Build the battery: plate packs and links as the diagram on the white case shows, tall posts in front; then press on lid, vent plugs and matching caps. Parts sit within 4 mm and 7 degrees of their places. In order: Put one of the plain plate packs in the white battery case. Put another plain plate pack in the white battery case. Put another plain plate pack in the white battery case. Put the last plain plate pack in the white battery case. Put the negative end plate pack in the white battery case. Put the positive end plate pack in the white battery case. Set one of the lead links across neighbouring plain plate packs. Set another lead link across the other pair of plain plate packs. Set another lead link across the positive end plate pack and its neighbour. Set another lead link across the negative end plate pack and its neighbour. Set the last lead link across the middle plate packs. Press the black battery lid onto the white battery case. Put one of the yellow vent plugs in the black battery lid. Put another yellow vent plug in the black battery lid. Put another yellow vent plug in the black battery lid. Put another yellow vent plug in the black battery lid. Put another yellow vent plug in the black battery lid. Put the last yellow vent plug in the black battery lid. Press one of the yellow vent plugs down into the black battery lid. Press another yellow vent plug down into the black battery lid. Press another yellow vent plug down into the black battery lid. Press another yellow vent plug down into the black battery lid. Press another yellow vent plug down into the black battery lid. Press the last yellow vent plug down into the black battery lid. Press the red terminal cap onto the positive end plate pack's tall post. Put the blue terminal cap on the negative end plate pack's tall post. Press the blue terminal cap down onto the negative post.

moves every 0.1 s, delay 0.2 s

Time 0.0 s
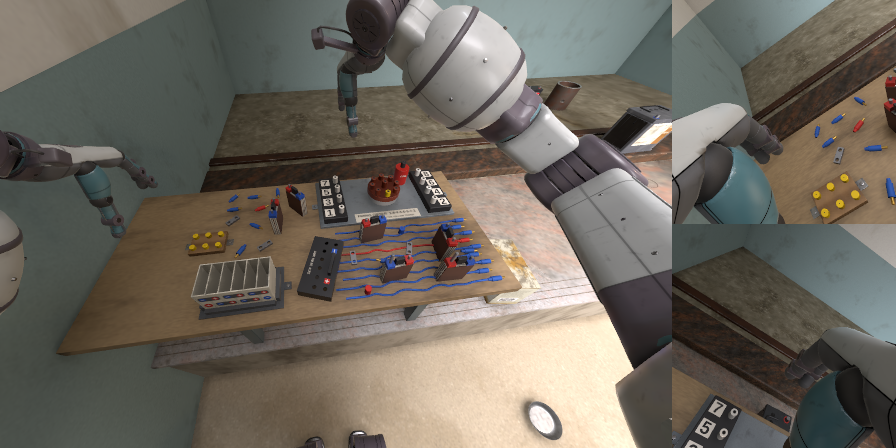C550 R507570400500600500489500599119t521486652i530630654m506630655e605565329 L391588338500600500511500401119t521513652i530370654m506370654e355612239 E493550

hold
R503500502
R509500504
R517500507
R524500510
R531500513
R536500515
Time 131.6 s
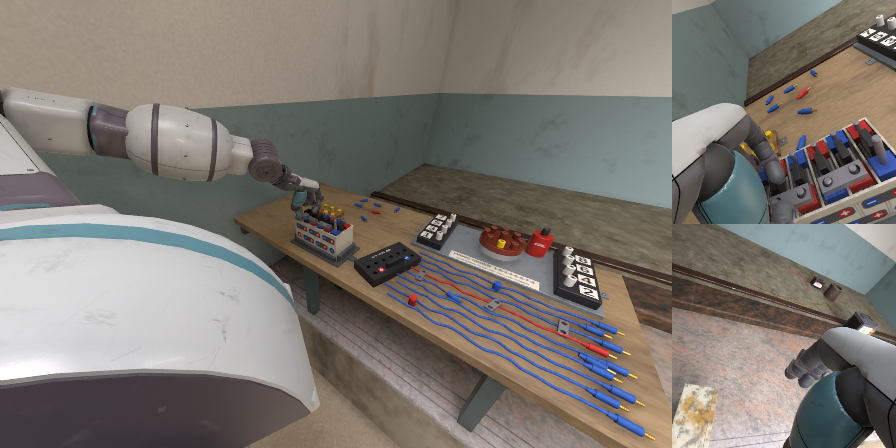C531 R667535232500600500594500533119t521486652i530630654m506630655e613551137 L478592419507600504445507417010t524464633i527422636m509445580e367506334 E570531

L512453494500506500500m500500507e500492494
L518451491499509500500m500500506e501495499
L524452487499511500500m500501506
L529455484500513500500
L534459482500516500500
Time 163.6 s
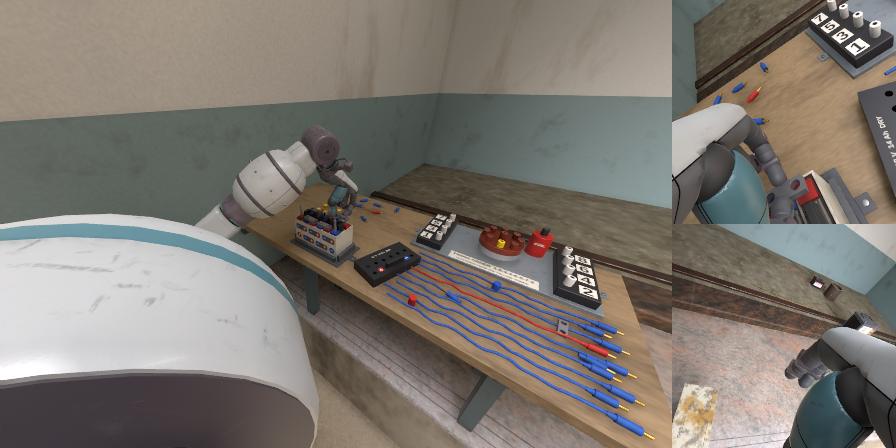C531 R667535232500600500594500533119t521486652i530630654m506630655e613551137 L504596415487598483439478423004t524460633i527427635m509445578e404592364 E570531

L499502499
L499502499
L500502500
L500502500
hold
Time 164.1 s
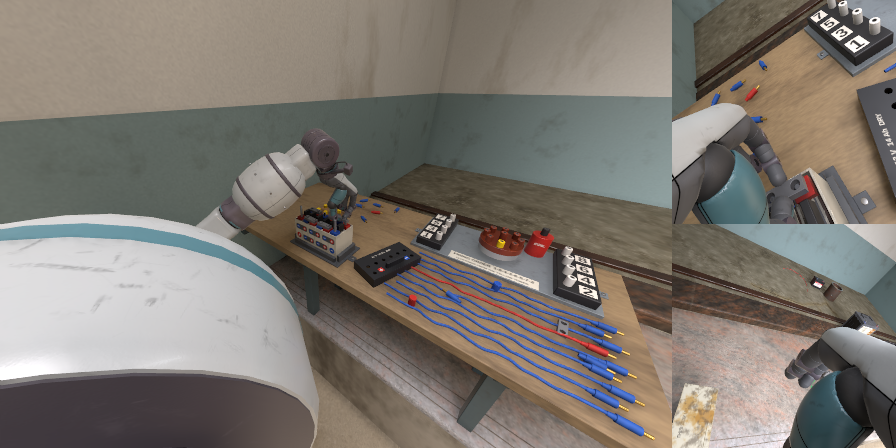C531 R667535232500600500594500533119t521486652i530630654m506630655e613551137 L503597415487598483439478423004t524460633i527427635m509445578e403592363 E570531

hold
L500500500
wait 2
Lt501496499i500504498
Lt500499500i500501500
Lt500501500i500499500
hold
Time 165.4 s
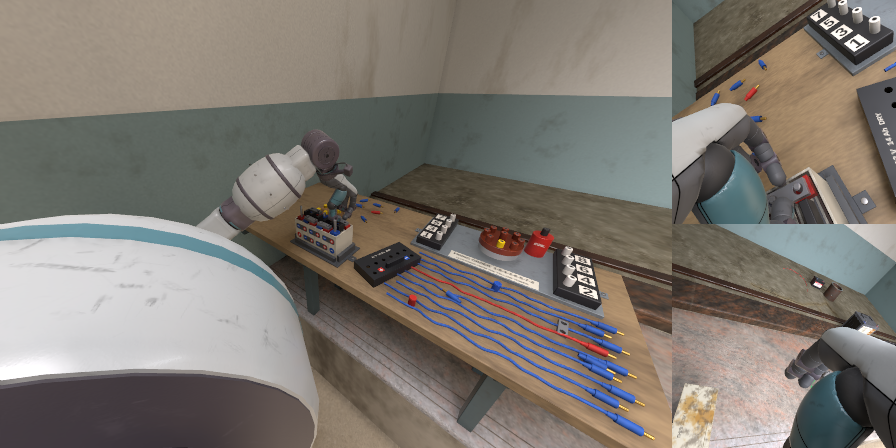C531 R667535232500600500594500533119t521486652i530630654m506630655e613551137 L503597415487598483439478423008t524463633i527424635m509445581e403593363 E570531

Lt500499500m500499506
L500497500
L500489500
L500479500m500500501
L500468500
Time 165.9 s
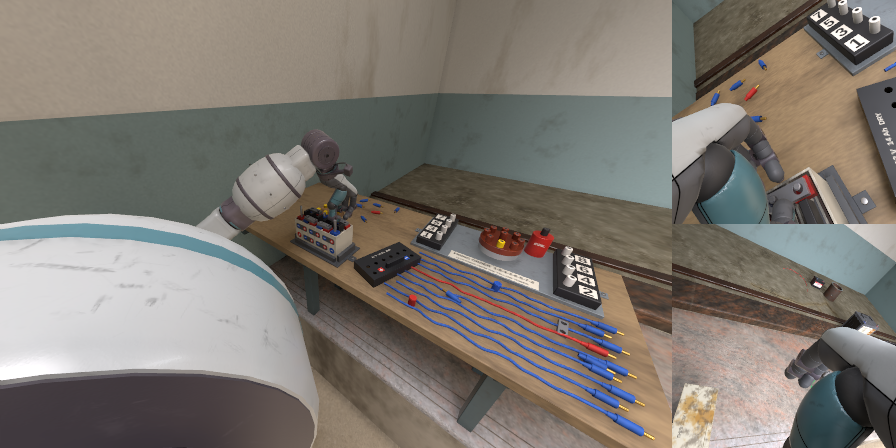C531 R667535232500600500594500533119t521486652i530630654m506630655e613551137 L503596415487598483439478423010t524463633i526420635m509446592e403592364 E570531

L500464499e504482512
L500468500e500476511
L500479500e495478507
L500490500500500500500e498487504
Le499496501
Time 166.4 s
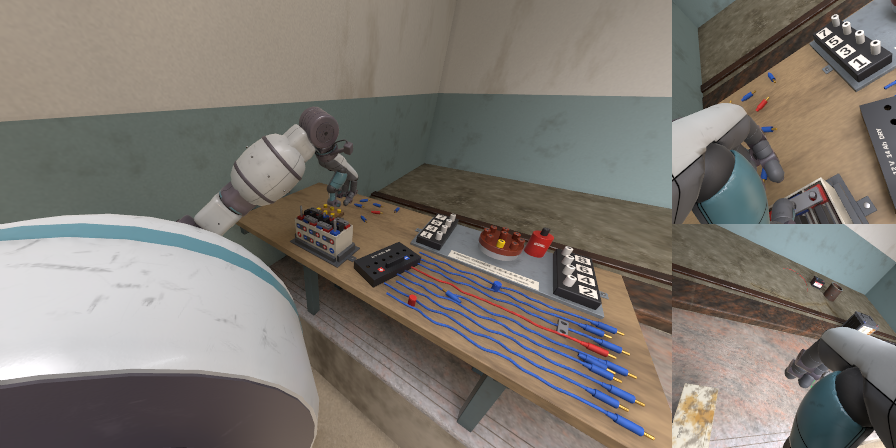C531 R667535232500600500594500533119t521486652i530630654m506630655e613551137 L503581415487598483439479423010t524463633i526420635m509446592e405583369 E570531

L500500500
hold
hold
L502500500
L505499499
L508498498
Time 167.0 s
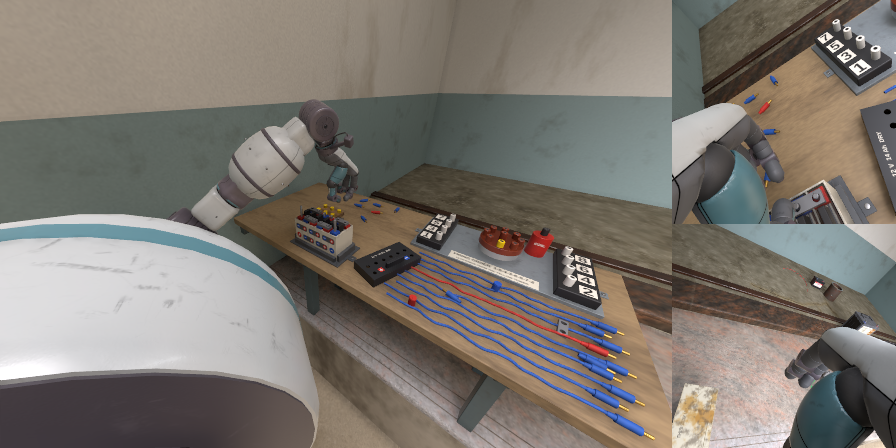C531 R667535232500600500594500533119t521486652i530630654m506630655e613551137 L504580415487598483439479423010t524463633i526420635m509446592e405581369 E570531

L512497497500501499500
L515496495e509497506
L519495494500501499500e512497508
L522494493501501499500e513494509
L525494492e512491510
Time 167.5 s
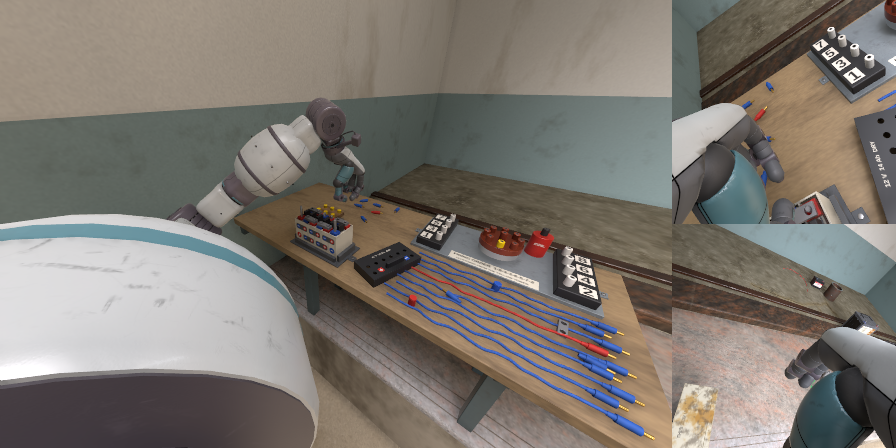C531 R667535232500600500594500533119t521486652i530630654m506630655e613551137 L511578413488598483438480424010t524463633i526420635m509446592e408579372 E570531

L526492491501501499500e515489511
L528490490e515487512
L529489488501501499500e516486512
L530488487501501499500e518482513
L530487486502500499500e517482512
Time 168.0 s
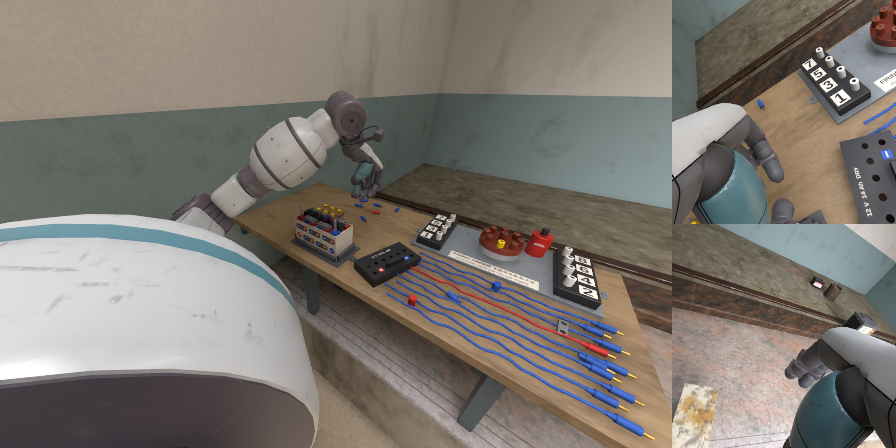C531 R667535232500600500594500533119t521486652i530630654m506630655e613551137 L525573407489598485437482425010t524463633i526420635m509446592e416573378 E570531

L529487486e517478512
L528486486502500499500e516476511
L526485486502499499500e515473510
L524484486503498499500e515471509
L522484487503497500500e512468508
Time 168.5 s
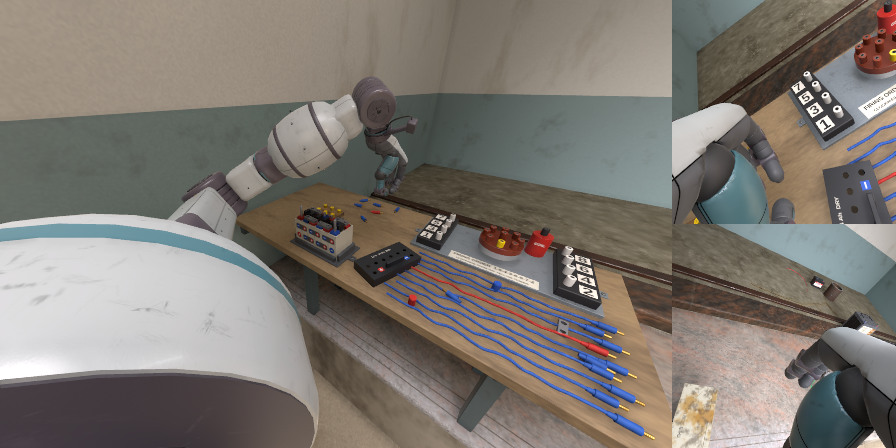C531 R667535232500600500594500533119t521486652i530630654m506630655e613551137 L538567401489599488437484424010t524463633i526420635m509446592e425560384 E570531

L519485488503497500500e512469507
L516484489504496500500
L512486491504495500500
L509483494504494499500e503462500
L504485496504493499500e500463498
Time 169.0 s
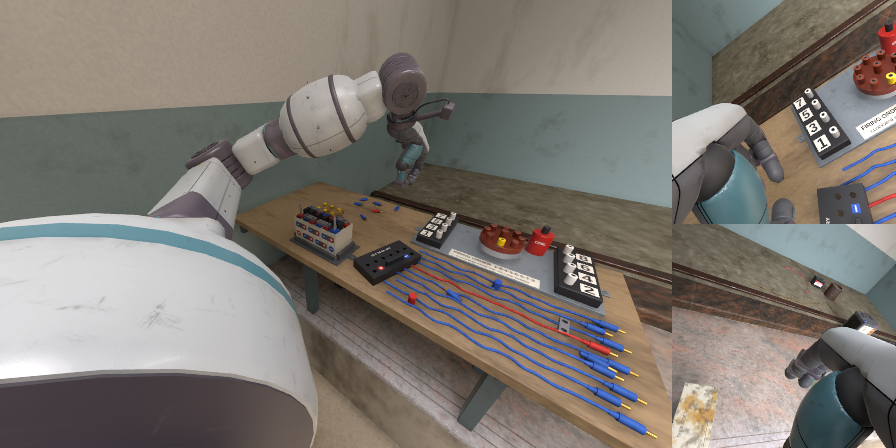C531 R667533232500600500594500533119t521486652i530630654m506630655e613550138 L548556395489599495443490418010t524463633i526420635m509446592e430541387 E570531

L501485498505492499500e496461496
L497491500504492500500e495464494
L496491503504493500500e492467493
L493495505503494500500e490468491
L489497507503495500500e487473490
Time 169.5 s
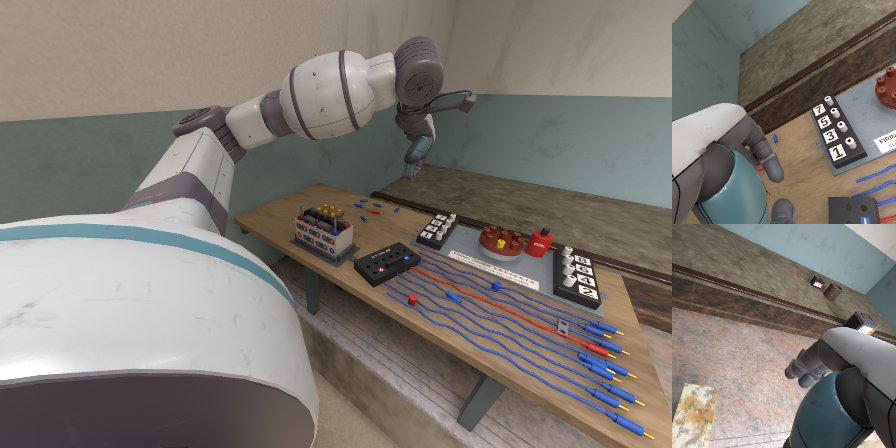C531 R667535232500600500594500533119t521486652i530630654m506630655e613551137 L547552395490600501454496411010t524463633i526420635m509446592e428523385 E570531

L486497509503494500500e485475489
L484498510502494499500e483476487
L481498512502493499500e481474485
L478499513502493499500e480478485
L476500513501492499500e480481485
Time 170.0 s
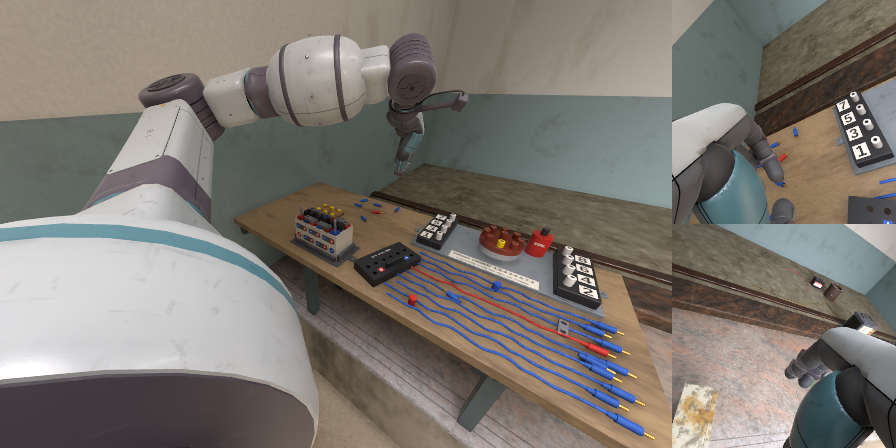C531 R667535232500600500594500533119t521486652i530630654m506630655e613551137 L539551401491600504465500406010t524463633i526420635m509446592e420510379 E570531

L475501513501492499500e479485485
L473501513501492499500e479486484
L473501513501492498500
L472501512500492498500
L472503511500492498500
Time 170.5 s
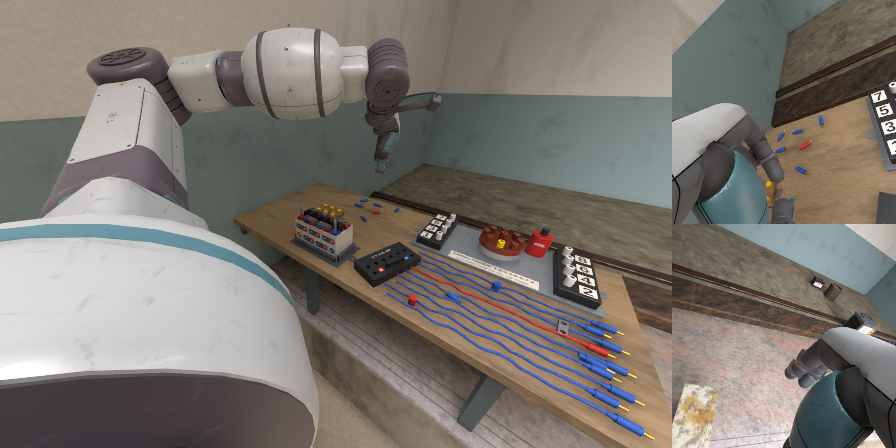C531 R667535232500600500594500533119t521486652i530630654m506630655e613551137 L528552407493600504477502403010t524463633i526420635m509446592e409502371 E570531

L473504511499492498500
L475504510499493498500e483497487
L476504509499493499500e483499488
L477504507500494499500e485498488
L479504506500495498500e486498488
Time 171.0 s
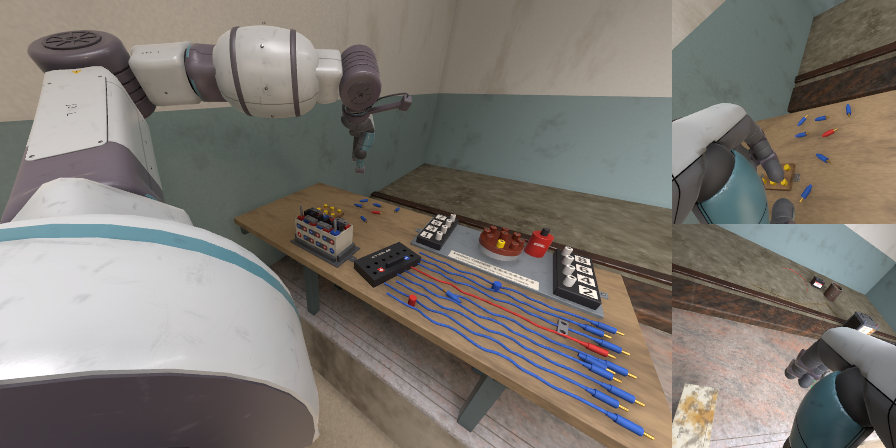C531 R667535232500600500594500533119t521486652i530630654m506630655e613551137 L514554412496600502490501401010t524463633i526420635m509446592e399499363 E570531

L482503505499495498500e487499490
L484504505499496499500e490500492
L487504504499496499500e492500494
L490503503500497499500e492500494
L493501502
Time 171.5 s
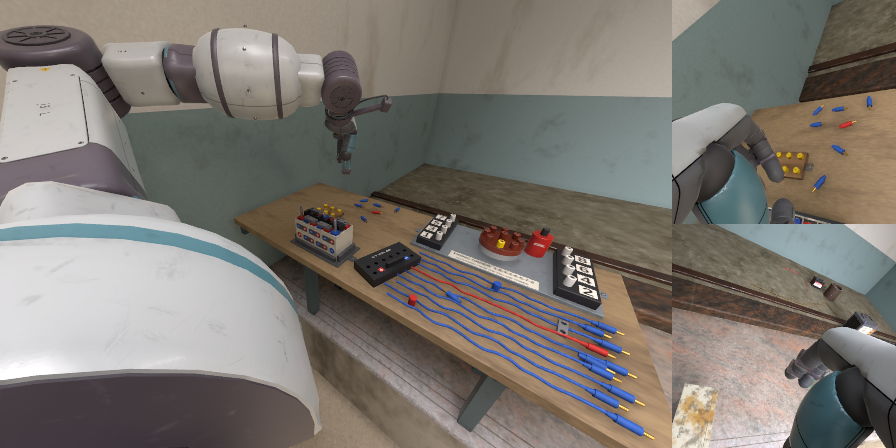C531 R667535232500600500594500533119t521486652i530630654m506630655e613551137 L505556415499600500498500400010t524463633i526420635m509446592e393499358 E570531

L496501501500499500500
L499500500
hold
hold
Lt500501501i500499502
Lt501507508i498490511
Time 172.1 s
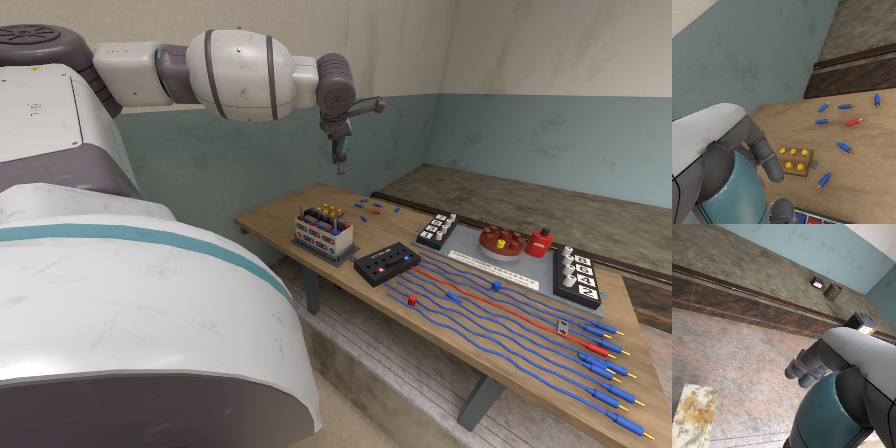C531 R667535232500600500594500533119t521486652i530630654m506630655e613551137 L503556415500600500500500400010t524463633i526420635m509446592e391498357 E570531

Lt501521519i496472519
Lt502540519i496461516
Lt499539511i498467506
Lt497529501i500478498
Lt496513498
Lt497506498
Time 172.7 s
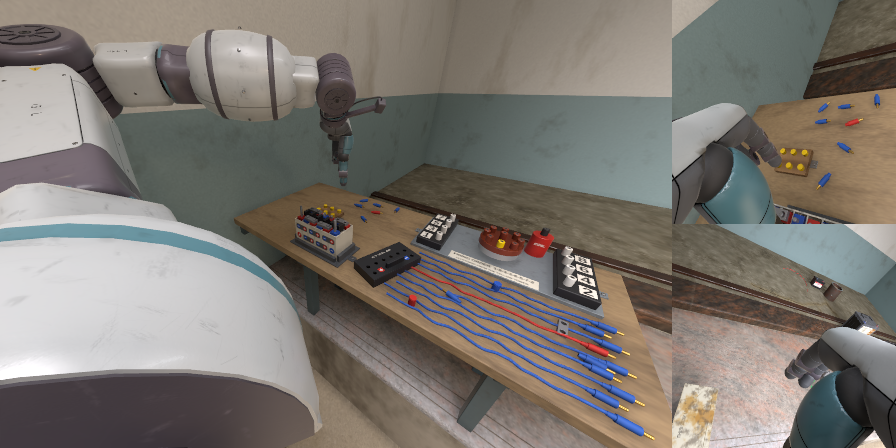C531 R667535232500600500594500533119t521486652i530630654m506630655e613551137 L503556415500600500500500400072t525504654i522378655m509446592e391498357 E570531

hold
L501496500t500494501i500503501
L502489499500501500500t500490501i500506502
L507481495500504500500t500488501i500509502
L515474490500508500500t499489500i499511501
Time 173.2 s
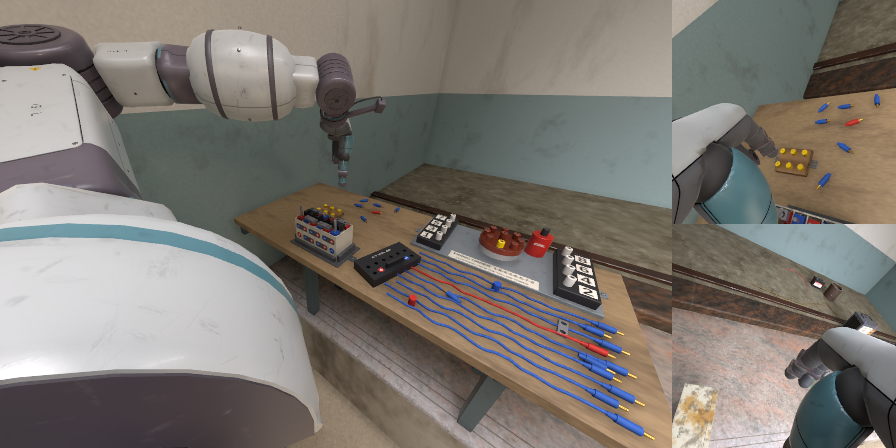C531 R667535232500600500594500533119t521486652i530630654m506630655e613551137 L504554415500600500500500400078t522508653i522373654m509446592e392498357 E570531

L526472484500513500500t500489500i500511500
L538474478500519500500t500489500i500510499
L546479473500523500500t500489500i500510500
L549483471499525500500t500489500i500510500e525521527
L551488470499526500500t500489500i500511500
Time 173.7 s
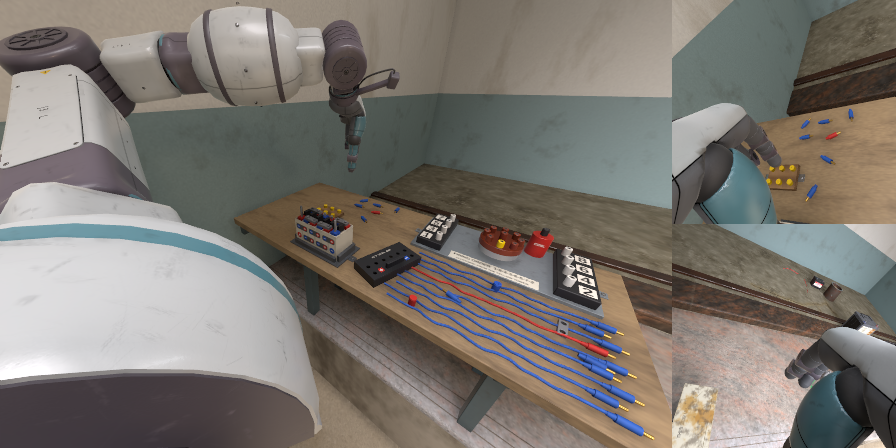C531 R667535232500600500594500533119t521486652i530630654m506630655e613551137 L516542408500600501478500402054t522492653i522389654m509446592e398501363 E570531

L551492470499527499500t500490500i500511500
L547496472499525499500t500491500i500511500
L539498477500520499500t500492500i501511500
L532500481500516500500t500492500i501511500
L528501483499514500500t500491500i501511500
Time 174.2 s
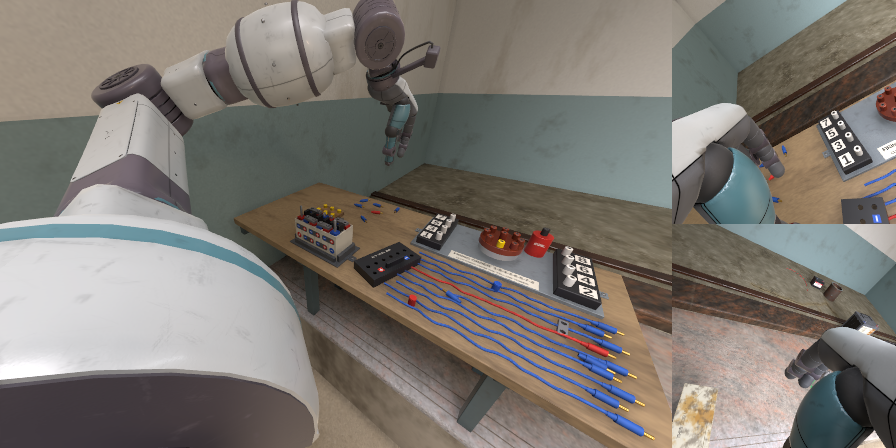C531 R667535232500600500594500533119t521486652i530630654m506630655e613551137 L541537392499600500438500422031t521477653i522406655m509446592e414514377 E570531

L528502483499514499500t500497500i500505500e519501508
L529502483500515499500t500497500i500504500e514486502
L529501482500515499500t500501500i500501500
L531503481499516499500t500497499i500505499m500500499
L536505479499518499500t500499500i500501500m500500501
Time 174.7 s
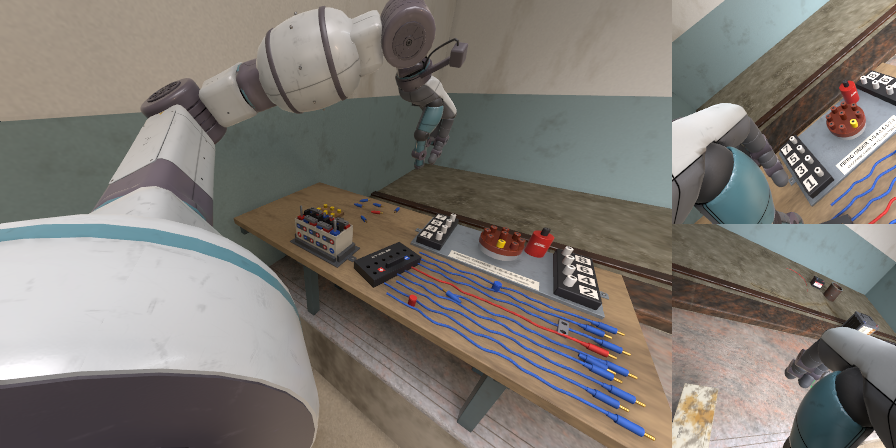C531 R667535232500600500594500533119t521486652i530630654m506630655e613551137 L555538383499600501420500441017t521469653i523417655m509446592e424511381 E570531

L540507477500520499500t500498500i500501500
L544509475500522499500t500495499i500504499m500500499
L546511473499523499500t500499500i500499500m499500500
L548515472499524499500
L549518471499525499500t500501501m500500501
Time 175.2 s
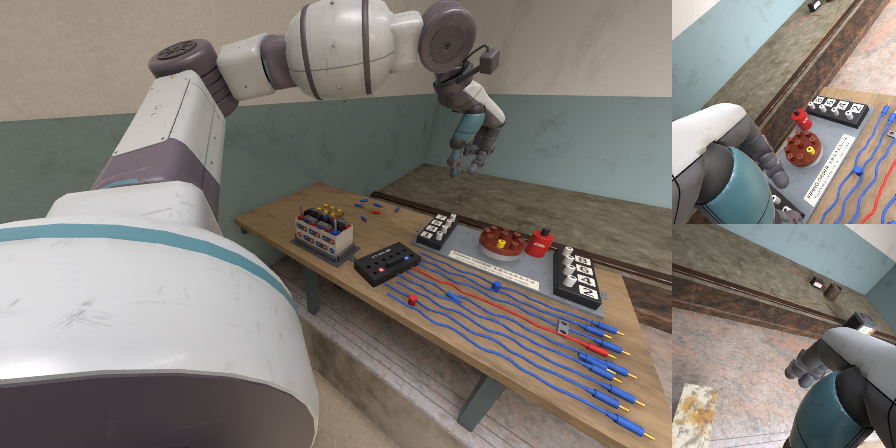C531 R667535232500600500594500533119t521486652i530630654m506630655e613551137 L577542370499600501403499475011t522465653i523421654m509446592e439495379 E570531

L549521471499525499500
L548523472499524498500
L547526473499524498500
L546529473499523499500
L544533474499522499500
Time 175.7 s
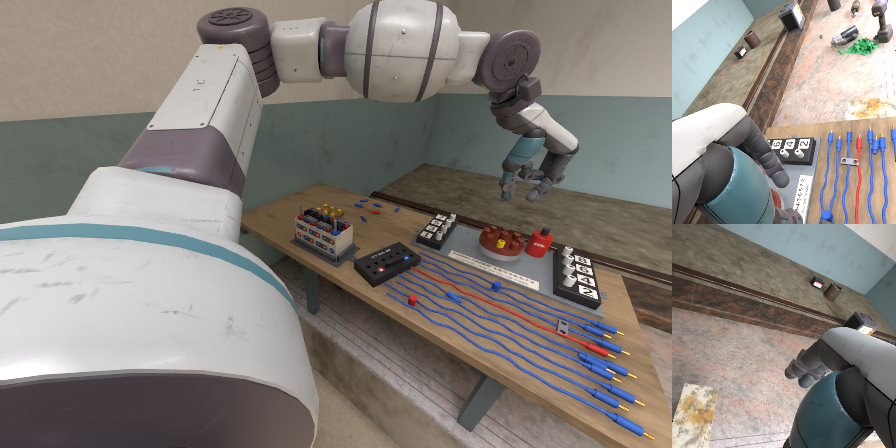C531 R667535232500600500594500533119t521486652i530630654m506630655e613551137 L599551357499600501401499514014t521466653i523418655m509446593e465489379 E570531

L542537475499521499500
L539541477499520499500
L536545479500519499500
L532548482500516499500
L528551484499514499500
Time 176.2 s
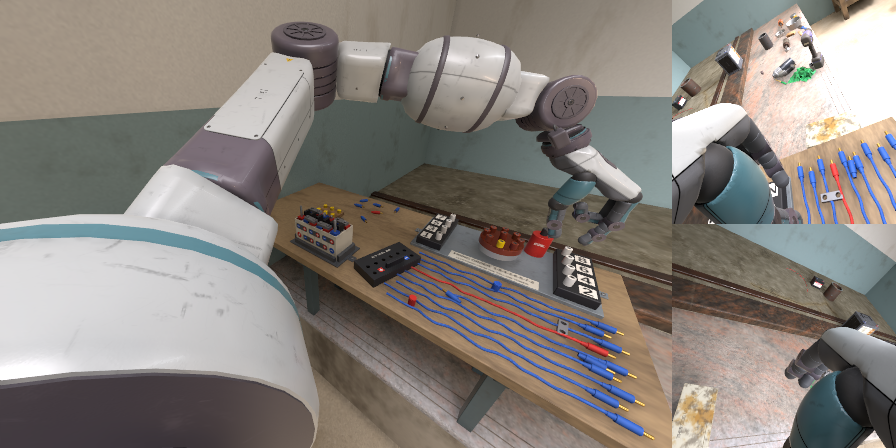C531 R667535232500600500594500533119t521486652i530630654m506630655e613551137 L621569344499600500414499550014t521466653i523418655m509446593e493497379 E570531

L523554486499512499500
L518557489500509499500
L512553493500506500500
L507546496500504500500
L503535498500502499500
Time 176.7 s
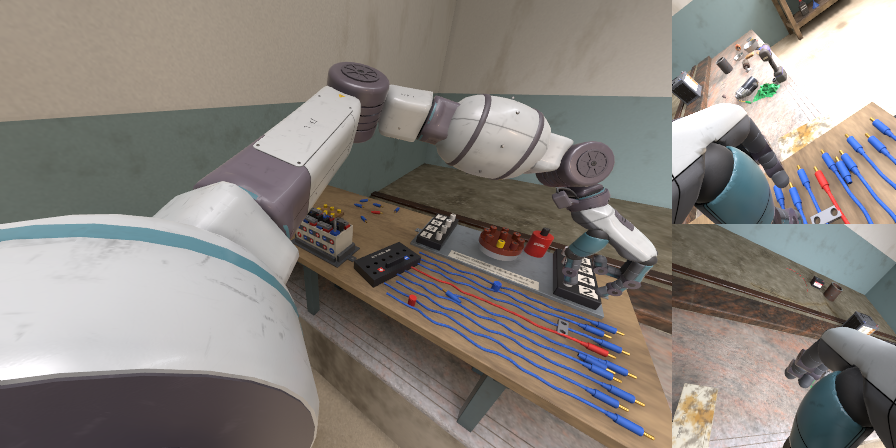C531 R667535232500600500594500533119t521486652i530630654m506630655e613551137 L633596336499600500427499568014t521466653i523418655m509446593e511513377 E570531

L501526499
L500514500
L500506500
hold
hold
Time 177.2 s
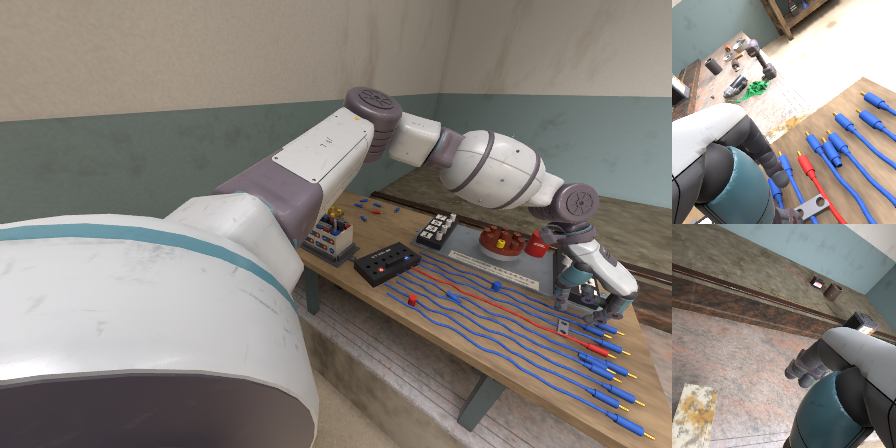C531 R667535232500600500594500533119t521486652i530630654m506630655e613551137 L634610335500600500428500570014t521466653i523418655m509446593e514519377 E570531

hold
L500504500
L500508500
L499512500
L500513500
L500513500
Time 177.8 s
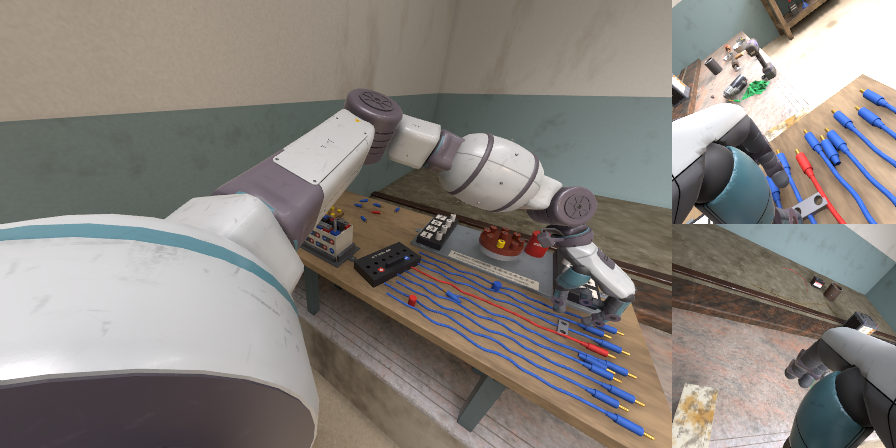C531 R667535232500600500594500533119t521486652i530630654m506630655e613551137 L634612335500600500428500570014t521466653i523418655m509446593e515520377 E570531

L500511500
L500509500
L500507500
L500506500
L500505500e503497498
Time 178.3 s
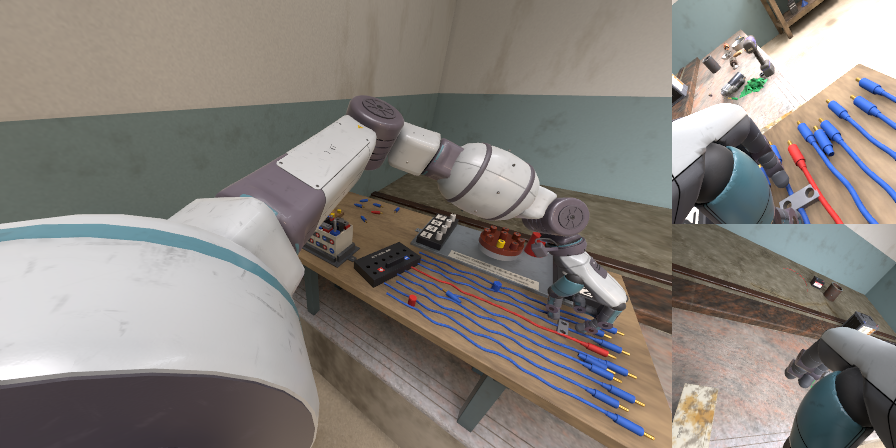C531 R667535232500600500594500533119t521486652i530630654m506630655e613551137 L634618335500600500428500570014t521466653i523418655m509446593e516523377 E570531

L500504500e503497498
Le502499499
hold
hold
hold
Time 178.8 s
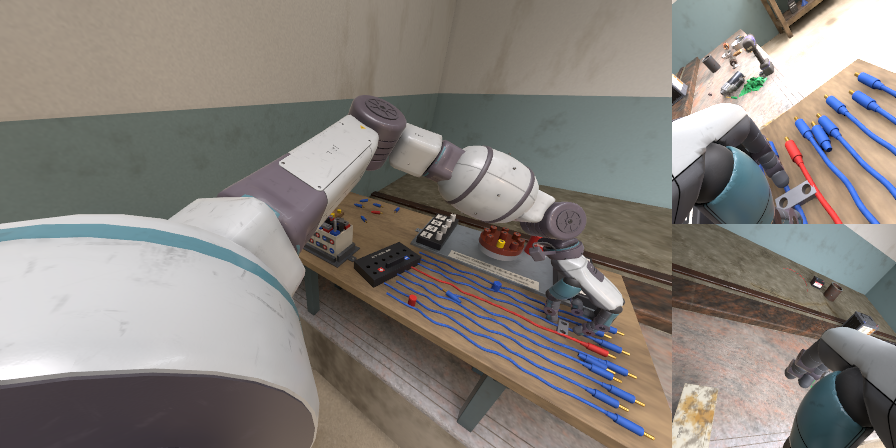C531 R667535232500600500594500533119t521486652i530630654m506630655e613551137 L634620335500600500428500570014t521466653i523418655m509446593e517522377 E570531

hold
Lt500495500i500502500
Lt500494500i500504500
hold
Lt500494499i500504500
Lt500494499i500504500
Lt500495500i501504500
Li501505500
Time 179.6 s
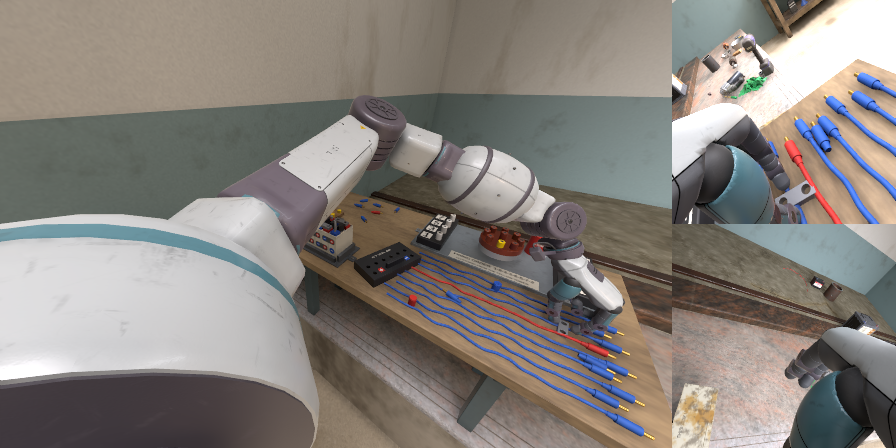C531 R667535232500600500594500533119t521486652i530630654m506630655e613551137 L634620335500600500428500570005t521460653i523422655m509446593e517522377 E570531

Lt500499499i500502499
Lt501496498i501505498m500500497
Lm500501496
L499500501500498500500t501494499i501506499
L497500503500496500500m500500496
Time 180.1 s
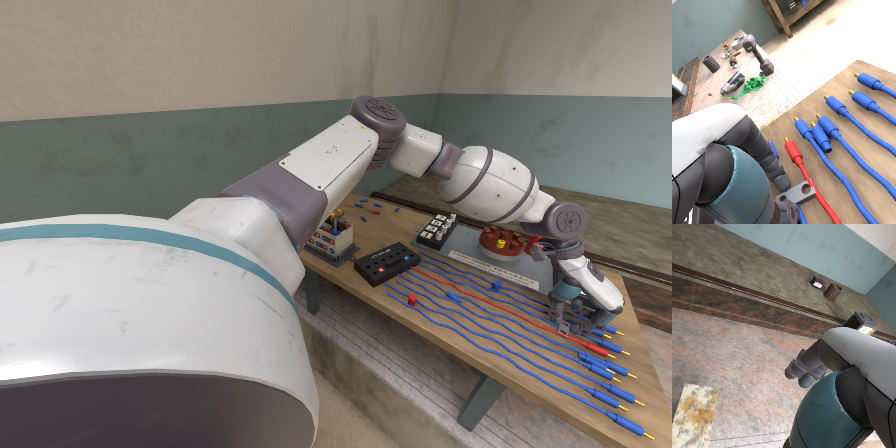C531 R667535232500600500594500533119t521486652i530630654m506630655e613551137 L634620335500600500428500570002t522458653i524424654m509446592e517522377 E570531

L495500505500494500500m500500496
L492500507500491500500m500500496
L490500508501489500500m500500496
L489501510501487500500
L489500510500487500500
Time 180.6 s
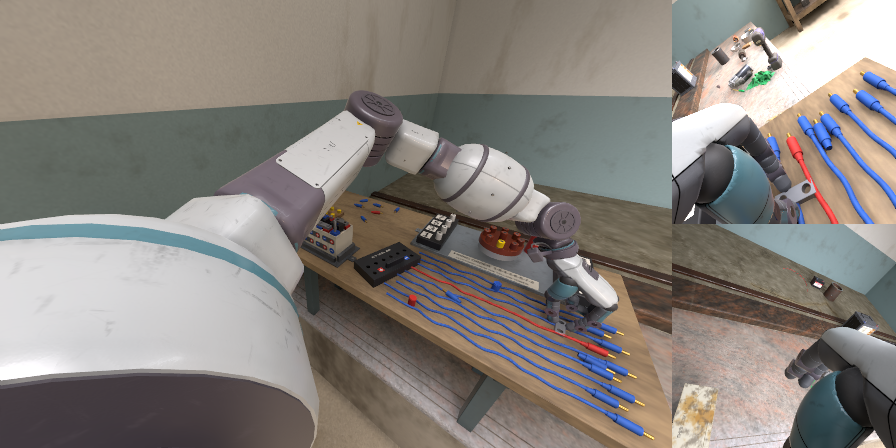C531 R667535232500600500594500533119t521486652i530630654m506630655e613551137 L631620338500600500420500560001t522457653i524424655m509446585e513518378 E570531

L489500509500487500500m500499499
L491501508500489500500
L493501505500492500500
L496501504500495500500
hold
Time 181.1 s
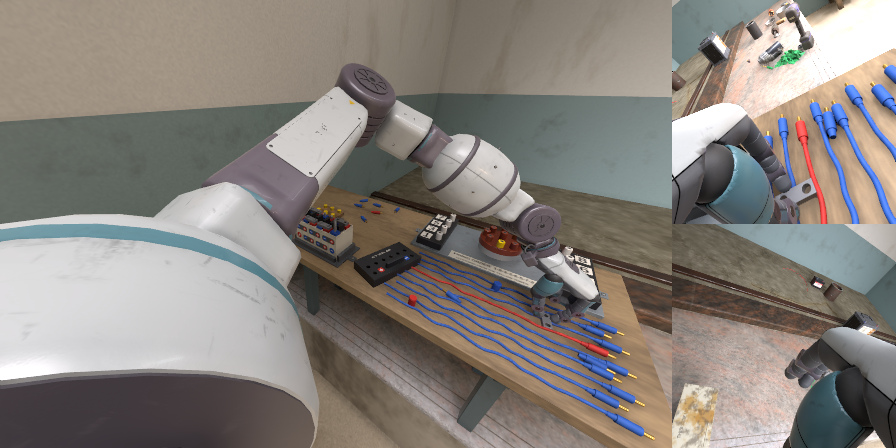C531 R667535232500600500594500533119t521486652i530630654m506630655e613551137 L627620342500600500409500543001t522456653i524424655m509445583e509508377 E570531

L500501501
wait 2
Lt500496499
Lt500499500i500502500
Lt500501500i500499500
hold
Lt500501500i500499500
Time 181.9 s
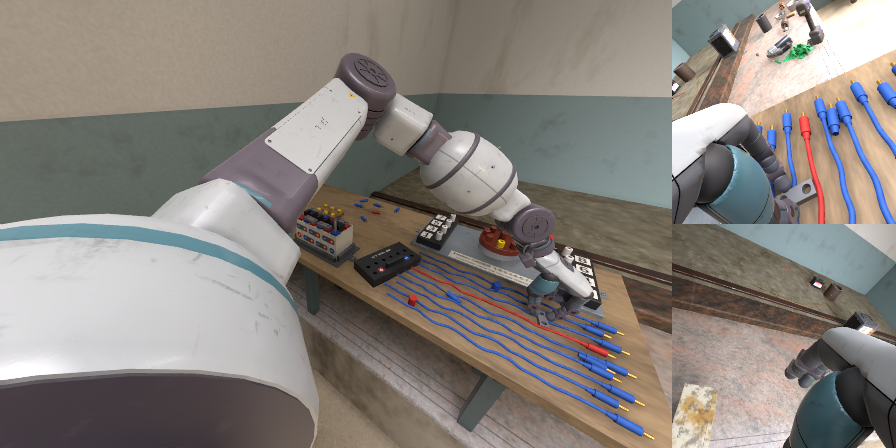C531 R667535232500600500594500533119t521486652i530630654m506630655e613551137 L626620342500600500409500541003t521458653i524423655m509445583e509506376 E570531

Lt500501500i500499500
Lt500503500i499496500
Lt500509500i499492500m500500503
Lt500509500i498492500m500501506
Lt500505500i499493500m500500506
Li499495499m500500506
Lm500500503
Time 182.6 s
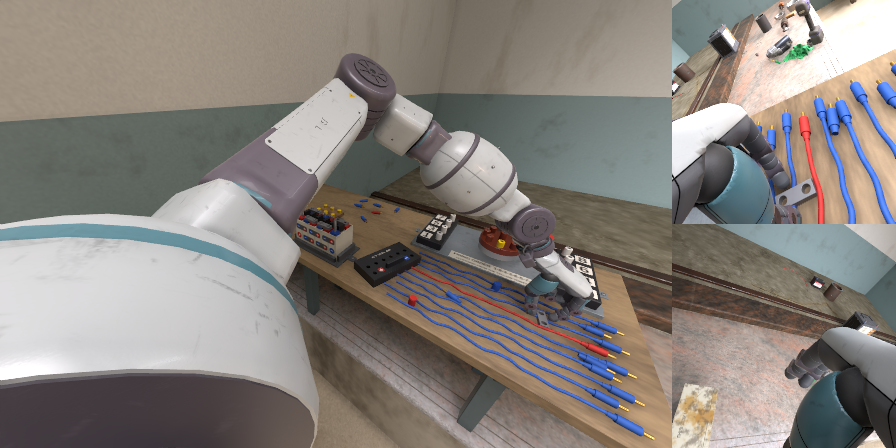C531 R667535232500600500594500533119t521486652i530630654m506630655e613551137 L626620342500600500409500541014t521466653i523417655m509446587e509507376 E570531

Li500499500m500500503
Li500503501m500500502
Li500504501
Li500504500
L500501500t500497499i500503499
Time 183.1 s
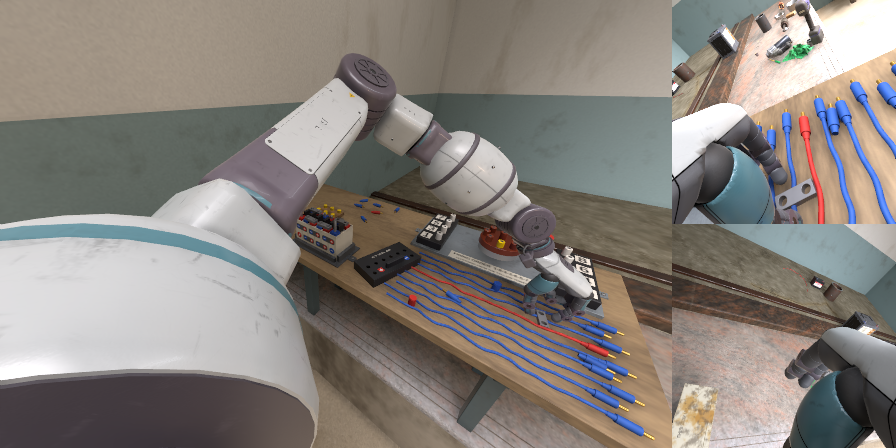C531 R667535232500600500594500533119t521486652i530630654m506630655e613551137 L626620342500600500409500541016t521466653i522414655m509446592e509507376 E570531

Lt500499500
Lt500501500i500502500
Lt500501500
L500501500
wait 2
L500492500
L500481500
L500465500
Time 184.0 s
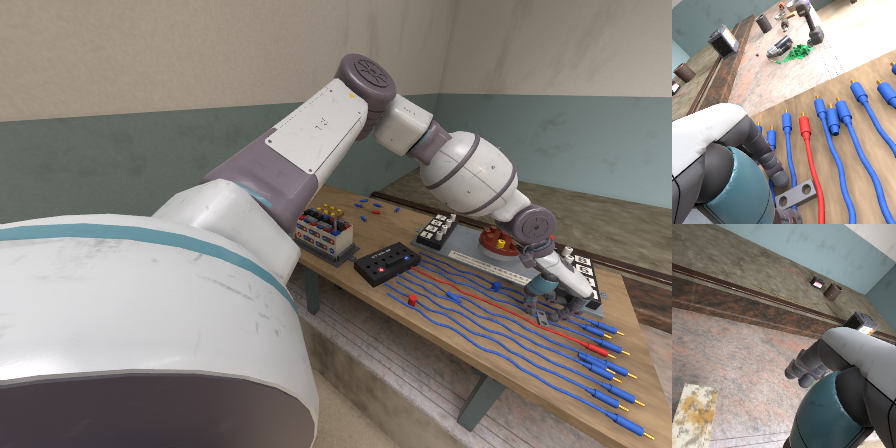C531 R667535232500600500594500533119t521486652i530630654m506630655e613551137 L626618342500600500409500541013t521466653i523418655m509446593e509506376 E570531

L499458500i500499500
L500460500
L500472500
L500486500500500501500
hold
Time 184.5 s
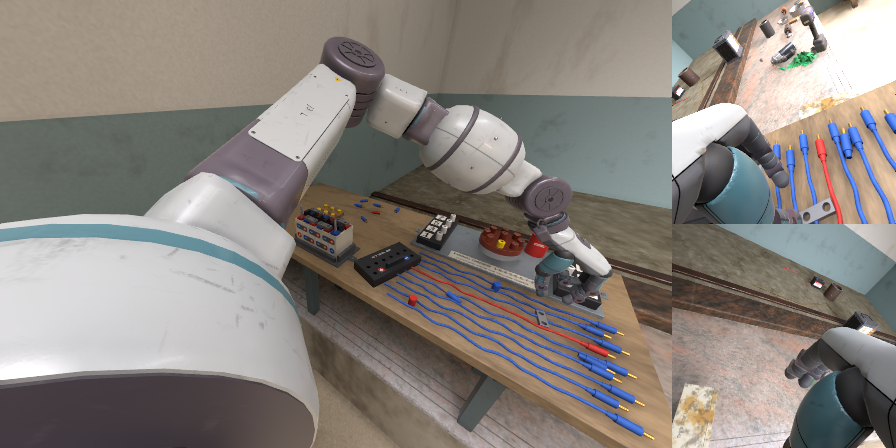C531 R667535232500600500594500533119t521486652i530630654m506630655e613551137 L626601343501600500409500541014t521466653i523418655m509446593e503500376 E570531

L501500500
hold
hold
hold
Lt500502501i500498501
Lt500512502i499487502
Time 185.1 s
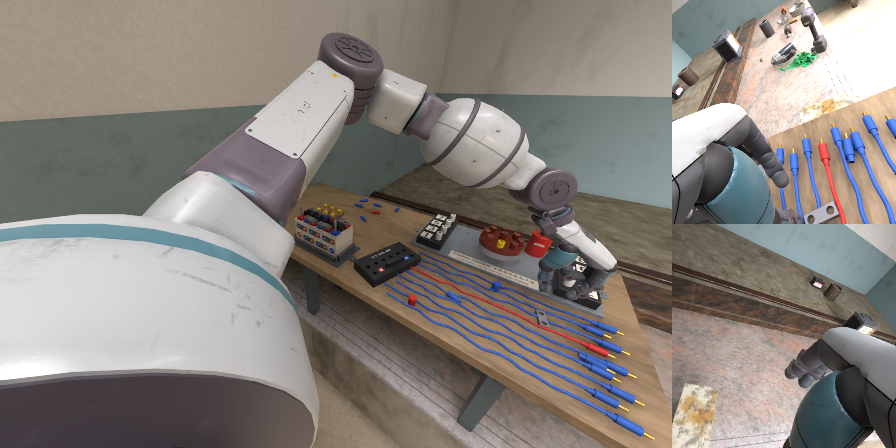C531 R667535232500600500594500533119t521486652i530630654m506630655e613551137 L626600342500600500409500541014t521466653i523417655m509446593e503499376 E570531

Lt500523503i498476502
Lt501537500i499463499
Lt501536497i500467496
Lt500525496i500478496
Lt500513497i500491497
Li500494498
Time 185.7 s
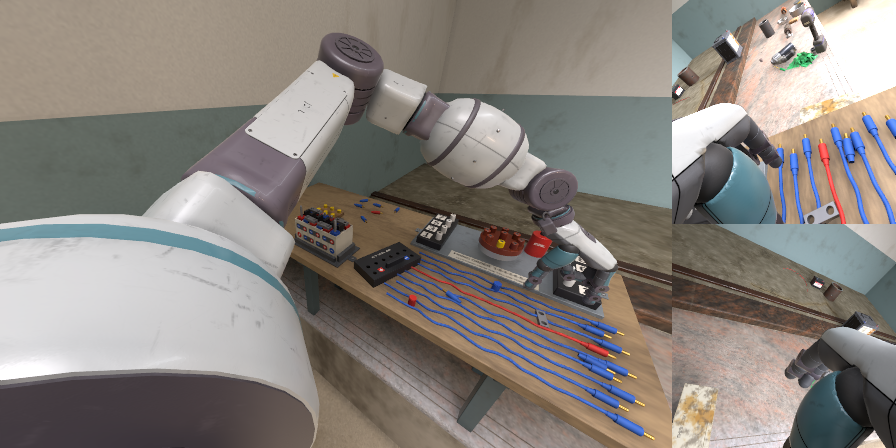C531 R667535232500600500594500533119t521486652i530630654m506630655e613551137 L626600342500600500409500541073t522505654i522378655m509446593e503499376 E570531

hold
hold
hold
L499503499500501499500t500491501i500510502
L499507498500503498500t500488501i500514502e500505502
L499517497499503498500t500486501i500515501
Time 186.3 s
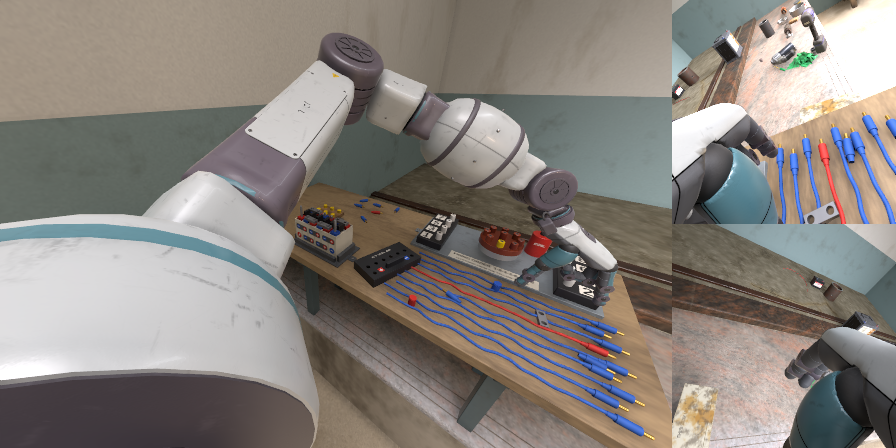C531 R667535232500600500594500533119t521486652i530630654m506630655e613551137 L626601342500600500409500541082t522512652i522372653m509446593e503499376 E570531

L500525497499503498500t500488500i500512500
L499529498499502499500t500489500i500510500
L500528500t500489500i500510497
L500522500t500490495i501511491
L500515500t501489488i502511486
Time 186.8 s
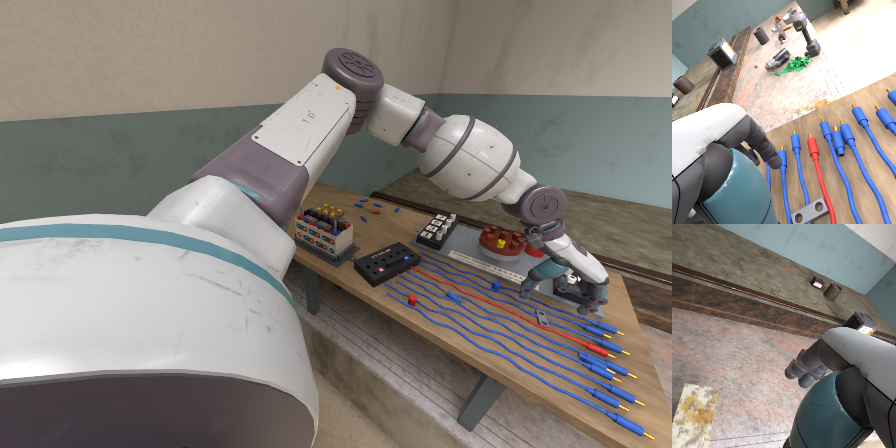C531 R667535232500600500594500533119t521486652i530630654m506630655e613551137 L626611341503600499411503545054t522493653i522392654m509446593e505506378 E570531

L499507499t502490484i503509484
L499502500500501500500i502509489
L500500500t501494491i501509495
Lt500492495i501508499
Lt500490497
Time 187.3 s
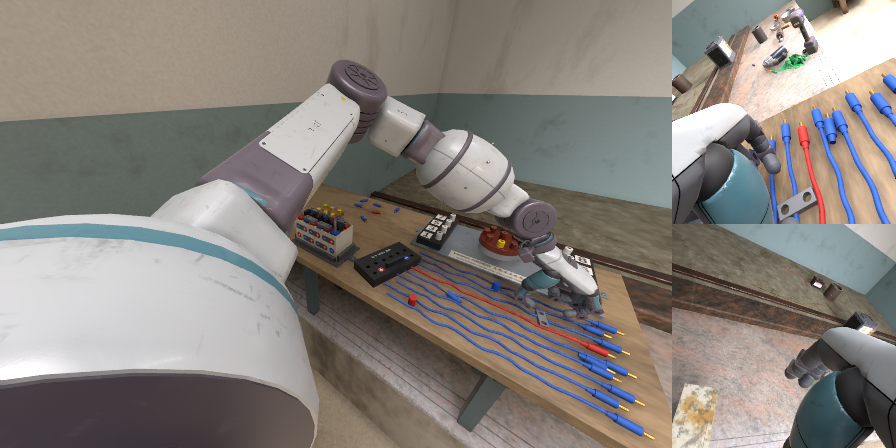C531 R667535232500600500594500533119t521486652i530630654m506630655e613551137 L626616341503600499411503546029t524478636i525411635m509446593e506509379 E570531

Lt500501500i500501499
Lt500501499i500502499m500500497
Lt500504500i500501500m499500500
Lt500497500m500500501
Lt500495500m500500502
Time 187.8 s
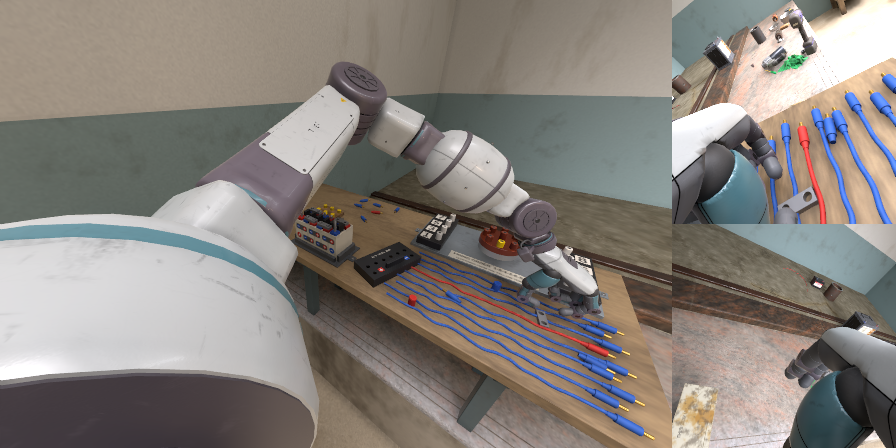C531 R667535232500600500594500533119t521486652i530630654m506630655e613551137 L626616341503600499411503546022t524473633i526416635m509446591e506509379 E570531

hold
Lt500500499i500501500
Lt500499499i500503499m500500498
Lt500499500i500499500m499500500
L500499500t500499500i500499500m500500501
Lt500498500i500501500m500500499
